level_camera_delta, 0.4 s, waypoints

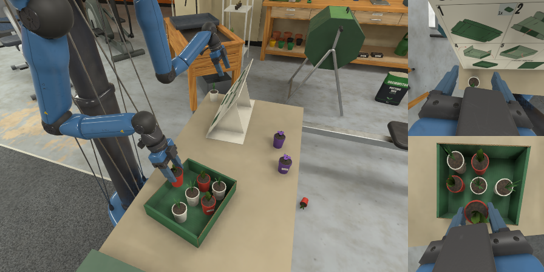R -119 636 541, 35 93 -11, -32 0 -95, 52. L 99 557 1209, 37 93 -8, -45 11 -88, 78. Base. Camera 1573, -2 65 76, 100 3 0

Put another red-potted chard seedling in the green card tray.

R500500500500500500498 L444566536495512516500 B500500500
